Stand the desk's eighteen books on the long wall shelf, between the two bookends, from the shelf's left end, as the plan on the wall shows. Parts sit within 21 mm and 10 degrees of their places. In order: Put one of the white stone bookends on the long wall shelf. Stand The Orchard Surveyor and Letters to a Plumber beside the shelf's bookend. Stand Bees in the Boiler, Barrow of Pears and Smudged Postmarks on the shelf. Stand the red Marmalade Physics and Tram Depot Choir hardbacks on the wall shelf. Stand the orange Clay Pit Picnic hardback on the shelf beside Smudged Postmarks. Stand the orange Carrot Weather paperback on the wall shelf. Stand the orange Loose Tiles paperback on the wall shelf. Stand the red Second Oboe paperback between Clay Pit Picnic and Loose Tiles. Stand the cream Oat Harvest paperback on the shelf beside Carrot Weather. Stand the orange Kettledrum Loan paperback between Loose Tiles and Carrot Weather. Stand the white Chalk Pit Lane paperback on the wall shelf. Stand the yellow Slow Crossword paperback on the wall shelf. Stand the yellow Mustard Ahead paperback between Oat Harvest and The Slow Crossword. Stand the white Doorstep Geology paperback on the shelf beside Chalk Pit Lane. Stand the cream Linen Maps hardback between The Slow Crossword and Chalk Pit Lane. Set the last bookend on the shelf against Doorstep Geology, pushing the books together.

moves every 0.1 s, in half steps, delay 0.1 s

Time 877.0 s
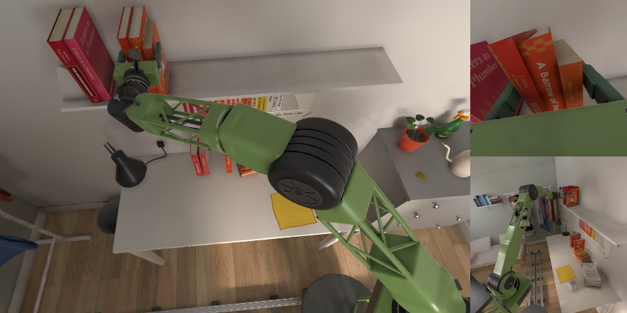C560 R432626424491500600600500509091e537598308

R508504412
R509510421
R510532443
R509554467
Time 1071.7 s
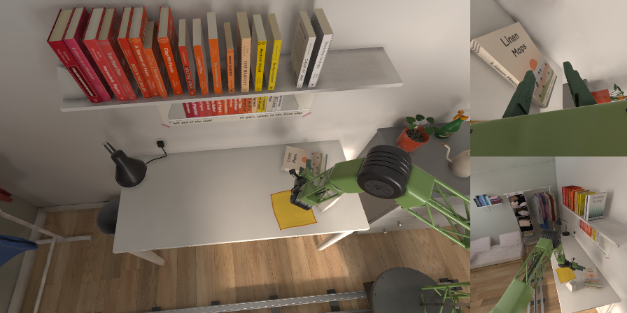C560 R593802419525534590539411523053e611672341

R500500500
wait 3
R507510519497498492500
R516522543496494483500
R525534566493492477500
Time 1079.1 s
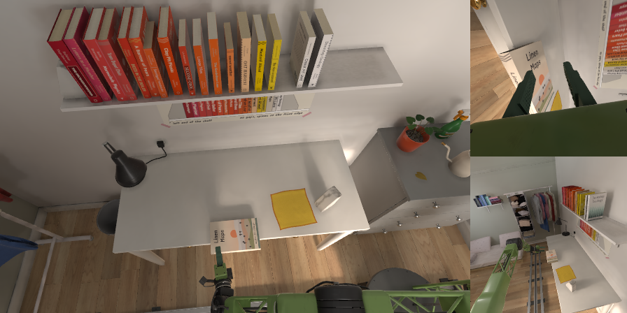C560 R481805312484535592494406534053e571700253

hold
hold
hold
R521510493504502501500
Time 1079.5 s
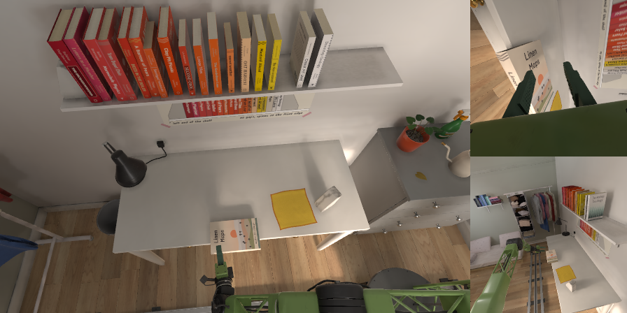C560 R482805313484535592494406534053e572700253

R547522484510506501500
R566532477514510502500
R574536474516510502500
R566530477516508502500
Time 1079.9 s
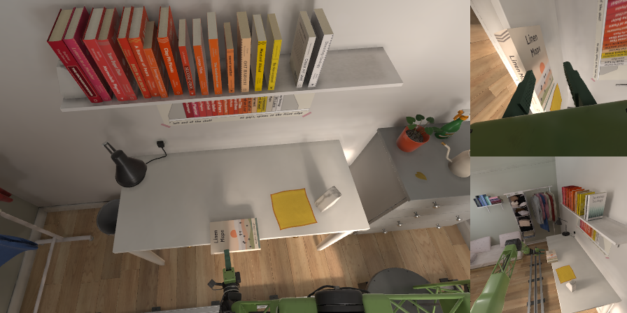C560 R492810309488527595496404527053e572702250

R547522482512508502500
R523512493
hold
hold
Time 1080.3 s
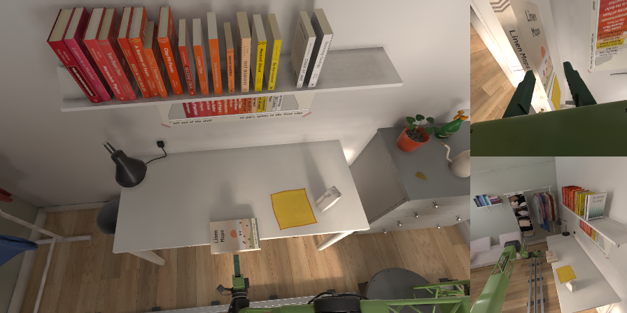C560 R501814306491521598498402520053e571706246

R500500500
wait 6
R502500500
hold
hold
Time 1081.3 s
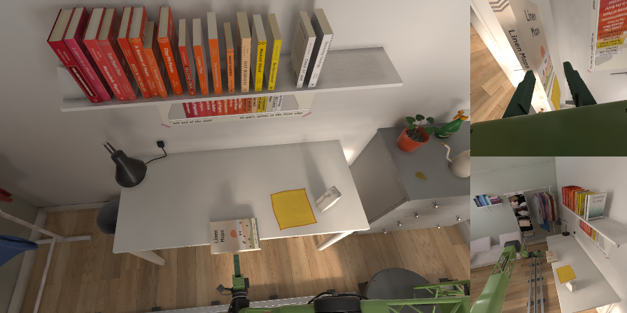C560 R501814306492521597498402521053e571705246

hold
R497522508508500501500
R496544516516500502500
R493566521520498501500
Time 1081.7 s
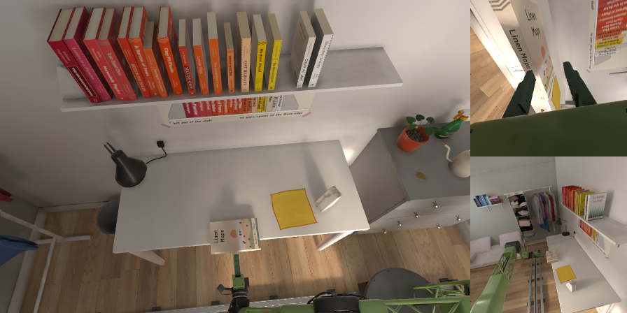C560 R501817307492517598499401517053e571708246

R494564525522498501500
R495548536518500503500
R494526546510500501500
R493506551
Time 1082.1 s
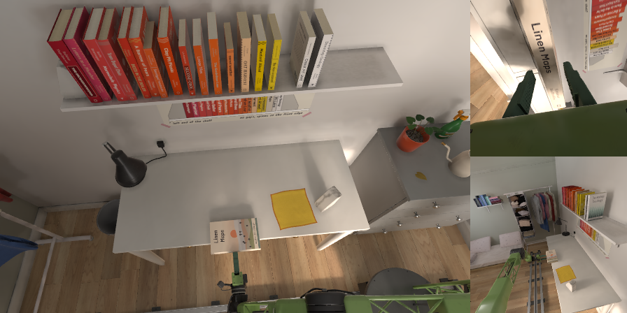C560 R499828314492504600500400504053e572731250

R494504556
R495500552
R496500542
R497500524
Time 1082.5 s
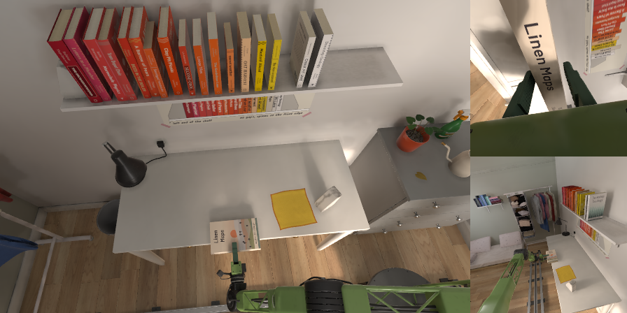C560 R498829325491503600499400503053e572734258

R499500508
hold
R500500500500500500471
R500500500
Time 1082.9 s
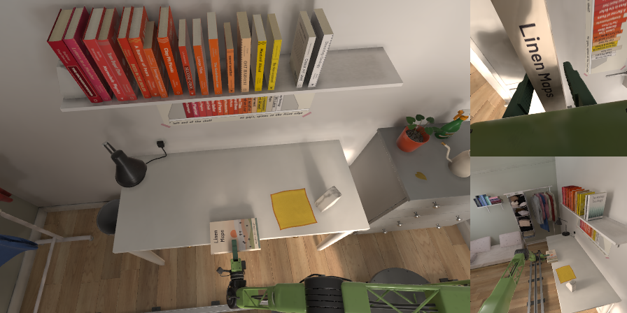C560 R498829327491503600499400503053e572734260

hold
hold
hold
hold
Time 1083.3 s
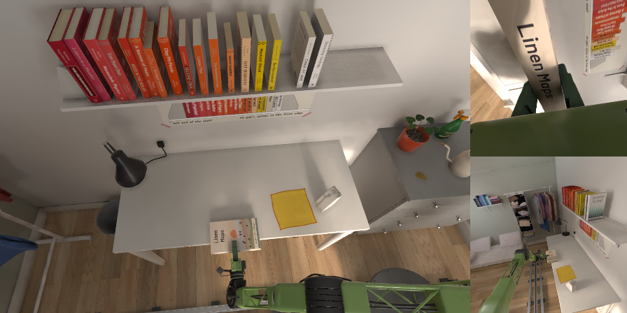C560 R498829327491501600500400501035e572735260

hold
hold
hold
R501482494
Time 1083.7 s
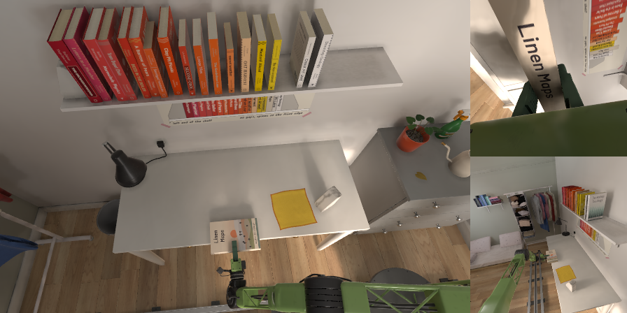C560 R498828327492500600500400500034e572735260

R503456490494498501500
R508420501497500508500
R516400518502502514500
R520392531501502518500
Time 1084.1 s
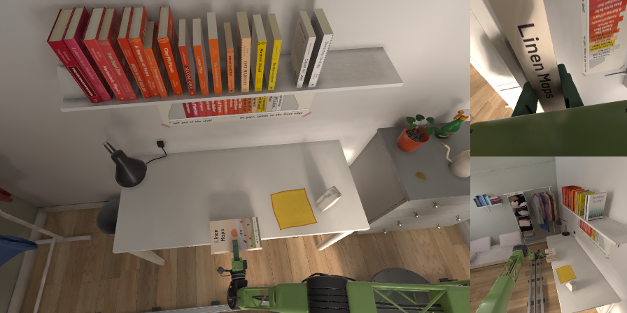C560 R499818327491504599503400505034e571723260

R522390533501500522500
R521390535500502526500
R521392535500502528500
R521392535500502530500
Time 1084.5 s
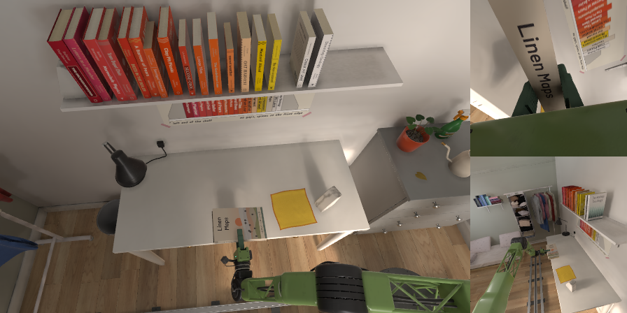C560 R504795334491504599521402506034e573698265

R524392534501502533500
R523394536501502536500
R521394535499502536500
R522392533499502536500
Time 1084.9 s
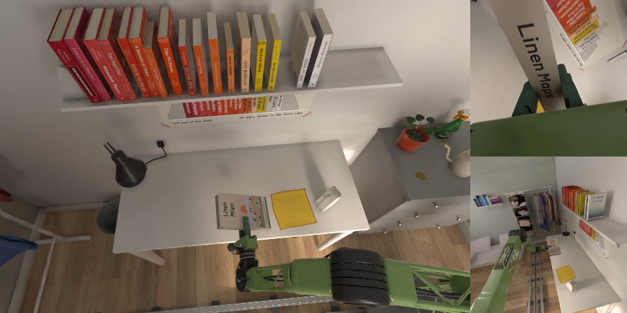C560 R509772342490503599546412507034e577676270

R522394531501502536500
R522396533501502536500
R521396535499502536500
R522394533499500536500
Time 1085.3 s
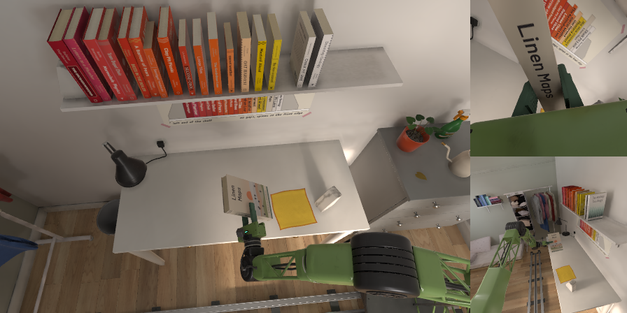C560 R514750349491503600569428508034e584655275

R522394531501500536500
R524394534501502535500
R524394534499502532500
R525392534500502530500
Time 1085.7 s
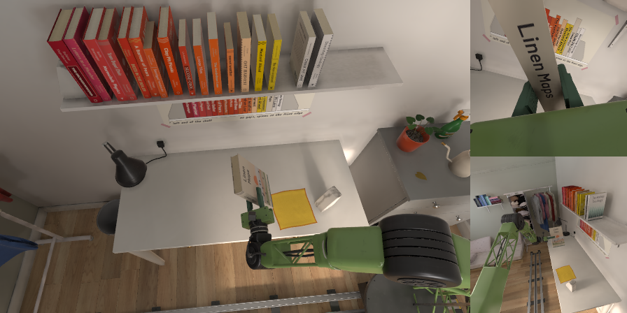C560 R519727356491502600586449509034e593637279

R527394534502502527500
R527396534503500525500
R528396532501500522500
R530394533501500518500
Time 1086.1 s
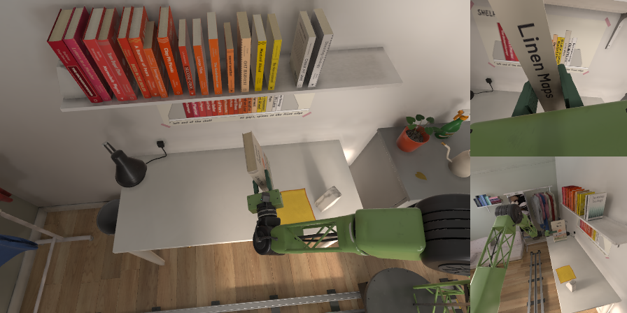C560 R524705363491501600594468509034e604620283

R531396535502500516500
R531398535502500514500
R534396533502502512500
R534396533502502512500
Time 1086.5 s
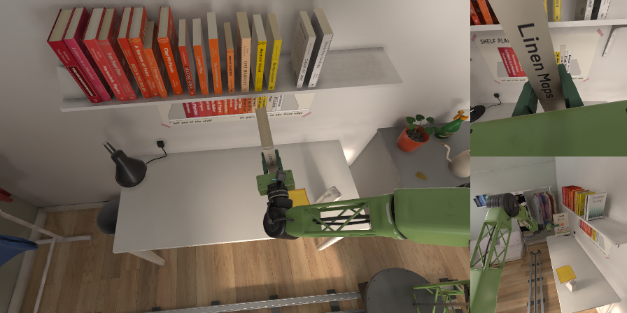C560 R531683371491501600597479509034e617604285

R532396533502500512500
R534396533503500510500
R534396533503500510500
R534396533502500512500
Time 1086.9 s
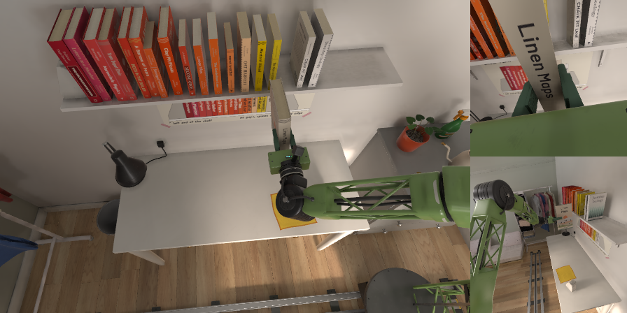C560 R539661378491500600599488509034e630591287

R534396533502500512500
R534400531501500510500
R530408529501500510500
R523426521503500508500
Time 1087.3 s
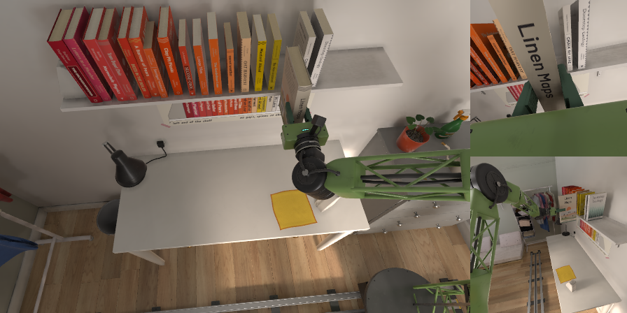C560 R546639385491501600600496509034e643581288

R516448516503500505500
R505474507504500503500
hold
hold
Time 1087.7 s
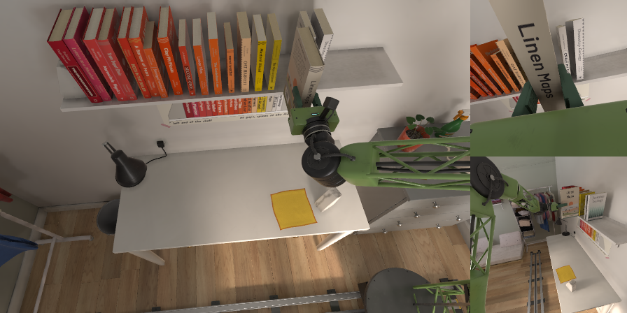C560 R549630388491500600600500509034e650576288

R500498500
hold
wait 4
R502494500
hold
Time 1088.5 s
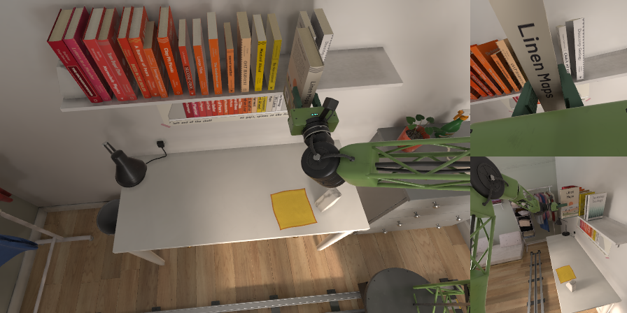C560 R549631388491500600600500509034e649576288

hold
hold
R497498522
R496500546
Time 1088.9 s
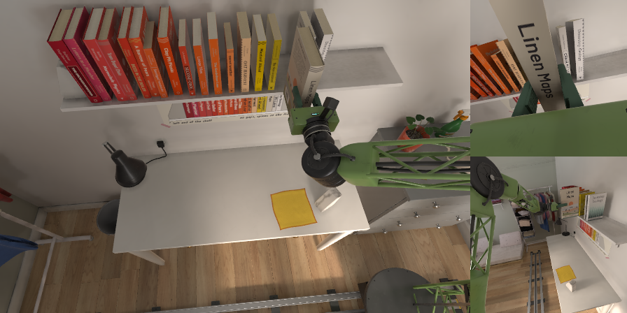C560 R549630388491500600600500509034e650576288

R493502576
R493502592
R492504600
R492506602
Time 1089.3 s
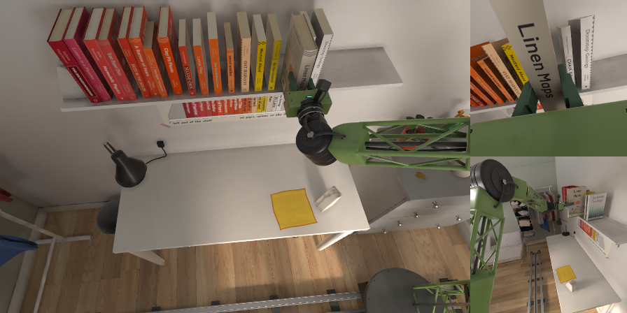C560 R547631406491500600600500509034e647580296

R492504602
R492504602
R491510590
R494516574
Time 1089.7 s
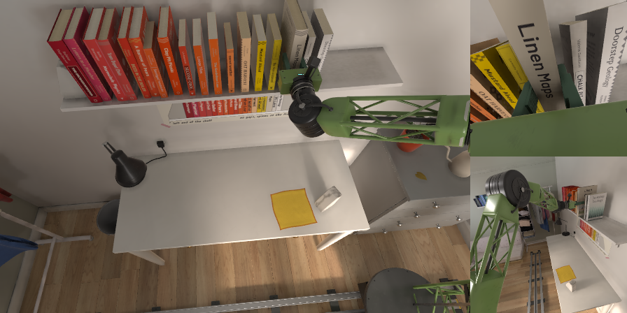C560 R545633428491500600600500509034e643588309

R498524544
R499526520
R499518504
hold
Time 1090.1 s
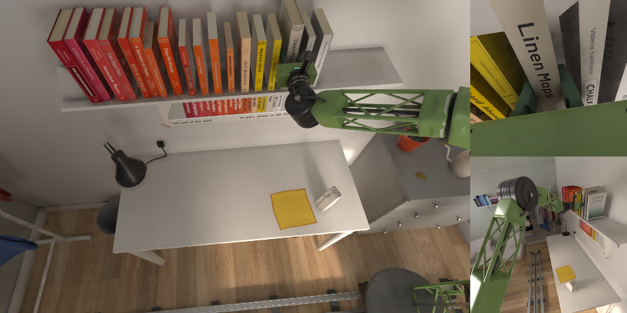C560 R545637436491499600600500509034e641593316

hold
R498518502496500499510
R497514504496500499507
R497512504
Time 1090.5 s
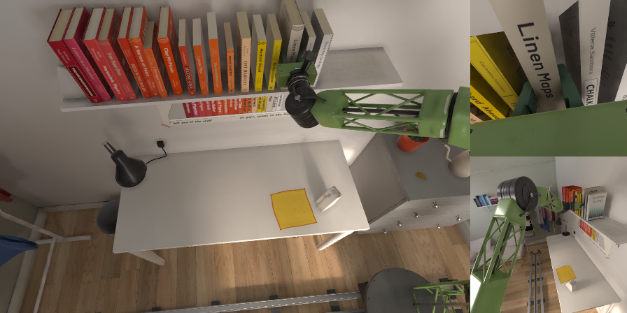C560 R545637436491500600600500509037e641594316

R500496500
R500490498500500500500
R499492496
R501498476
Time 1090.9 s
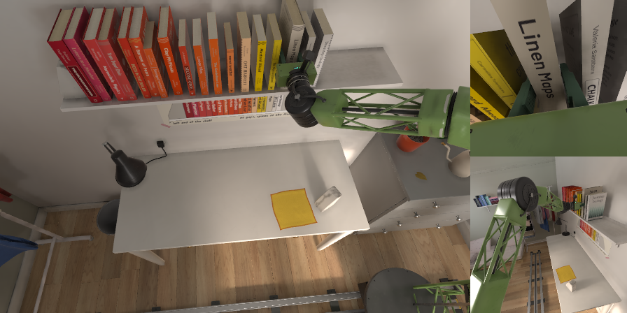C560 R545637437491500600600500509041e641594316

R507496449
R507498422
R508504412
R511520411498502500500
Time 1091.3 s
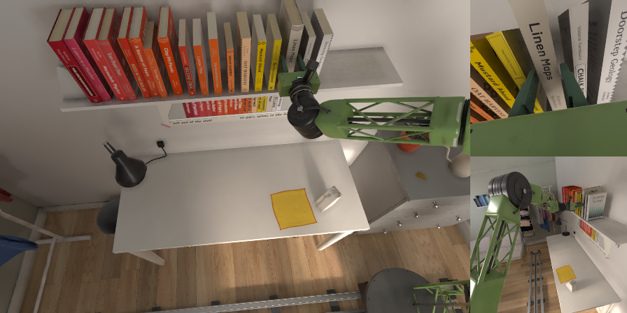C560 R546637424491500600600500509041e642589310

R514540417496504499500
R514568429492508501500
R519588438490510503540
R521596440487512504540
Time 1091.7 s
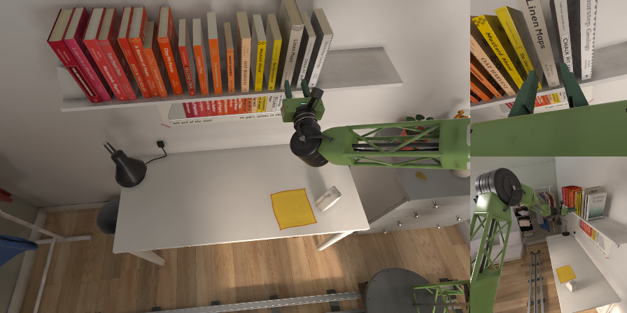C560 R549647407494504600600501505041e642586301

R523598441485512504540
R521598438486512502539
R521598438486512502500
R521598440485512504500
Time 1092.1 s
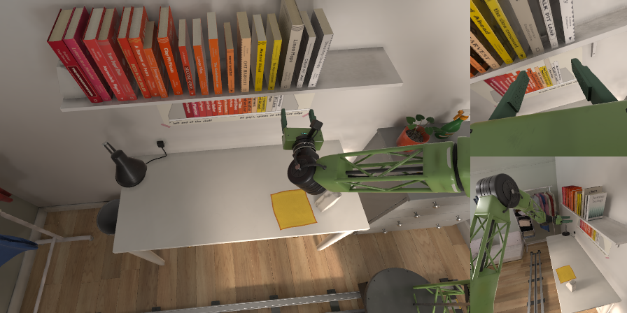C560 R553668393502513599600504497088e637588296

R523596441487512504500
R521596438488512502500
R521598436486512502500
R521596438486512502500
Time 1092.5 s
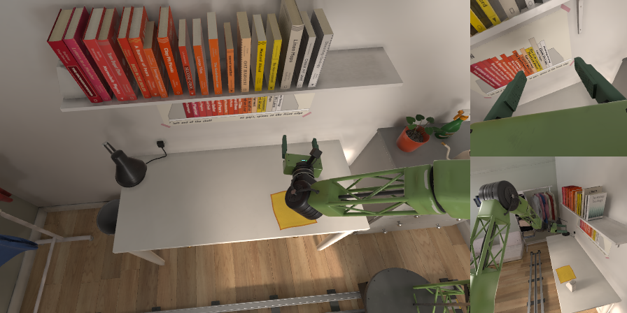C560 R558689380510523597599506489092e630593292

R521594440485512504500
R521596438485510504500
R521596436486510502500
R521594438488512502500
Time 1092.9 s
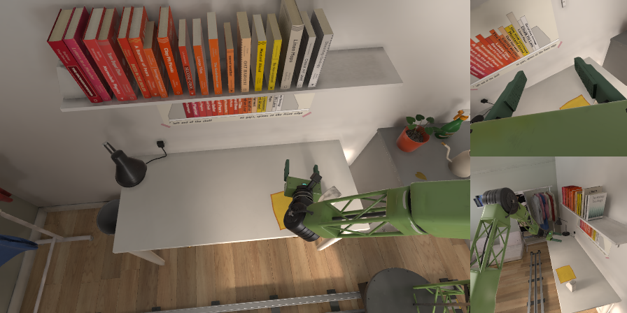C560 R562711366516533593598507480092e622599288

R521596438488512502500
R519596438486510502500
R521594436485510504500
R521594436485512504500
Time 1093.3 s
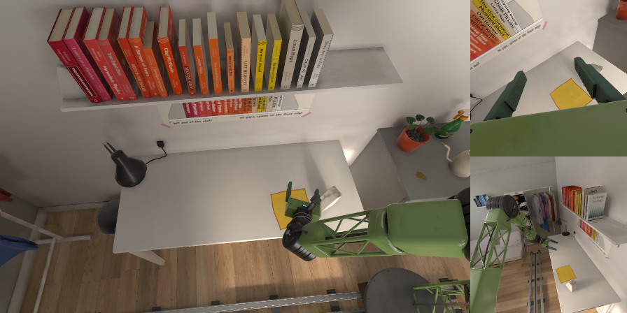C560 R567731352523542588596506472092e614607283

R521596436486512502500
R519596438488512502500
R521594436487512504500
R521594436485510504500
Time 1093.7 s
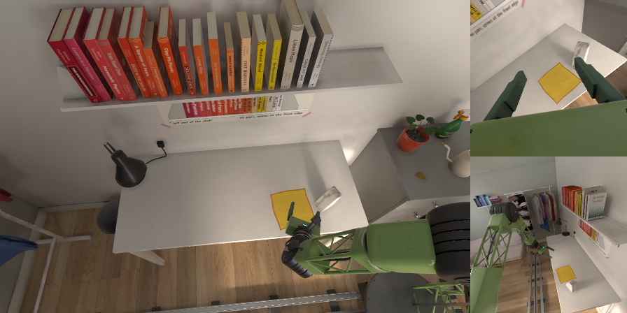C560 R571752338529550581593506463092e605616278

R519592436486510502500
R517590438488510502500
R518586444488510502500
R516566456490508503500
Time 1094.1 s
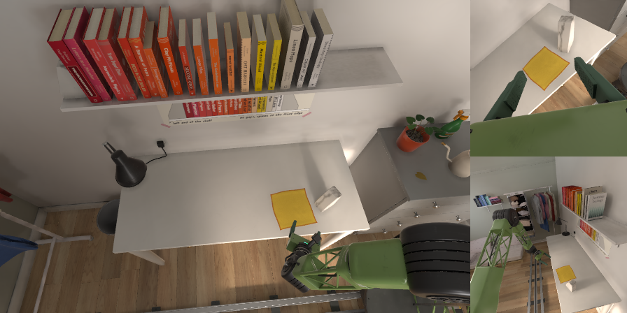C560 R575773324534558574589504456092e597627272

R510544469492506503500
R504522484
hold
R500500500
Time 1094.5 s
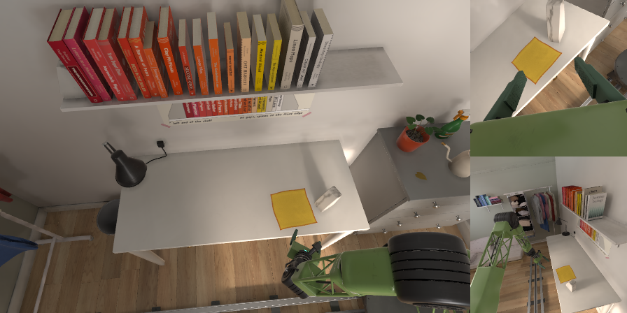C560 R577781319536562570588503452092e594633270

hold
B500500499
B501500491
B503501477
B506503461
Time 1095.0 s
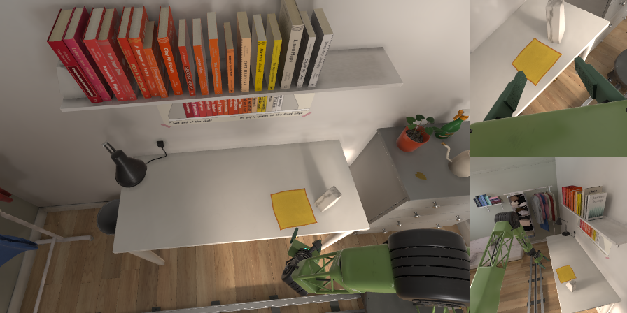C560 R578781322537562569587503451092e594633271

B508504448
B509504438
B510505433
B509506431
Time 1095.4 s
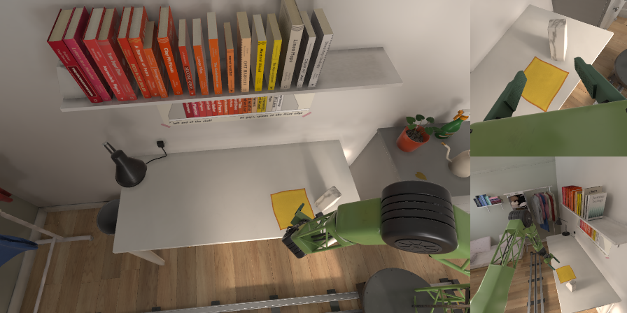C560 R589781351548562562578503437092e596633295

B508506434
B507505441
B506504452
B504503466
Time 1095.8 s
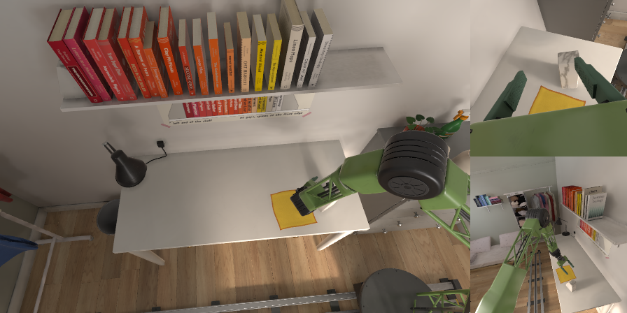C560 R607781380559562552564503423092e604633325

B502502481
hold
hold
hold
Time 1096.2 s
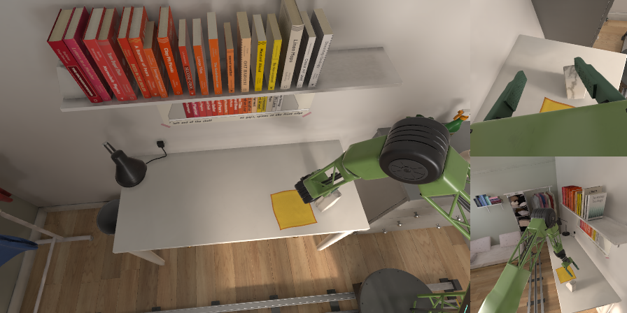C560 R613781387561562549560503420092e608633335

hold
hold
R498518488498502502500
R496538471495504503500
R492560456493506505500
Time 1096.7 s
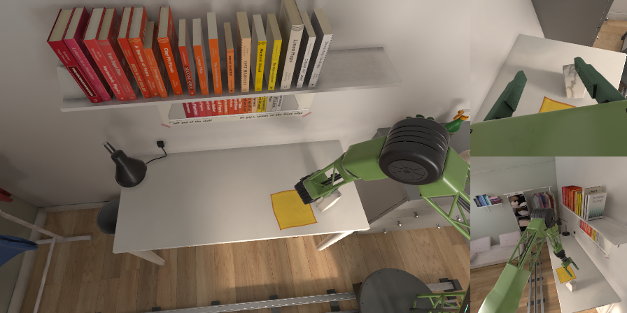C560 R613782385561563548560503420092e608633335

R489572446493508507500
R490578444491508507500
R491572448491508507500
R493556461493506505500
